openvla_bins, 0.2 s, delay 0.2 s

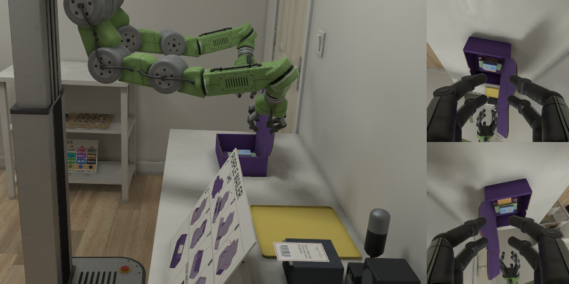R 157 -54 1556, -8 50 86, -99 -15 -1, 32, tips 19 -24 147, 18 24 147, -18 24 147, -18 -23 147. L 127 -187 1912, 1 94 -33, 97 7 23, 32, tips 18 24 147, 18 -24 147, -18 -24 147, -18 24 147. Base. Camera 689, 5 -94 -34

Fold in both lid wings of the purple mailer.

131 128 129 129 127 126 64 128 128 128 128 128 128 128 128 128 128 128 128 132 128 129 127 130 128 66 128 128 128 128 128 128 128 128 128 128 128 128 128 128 128
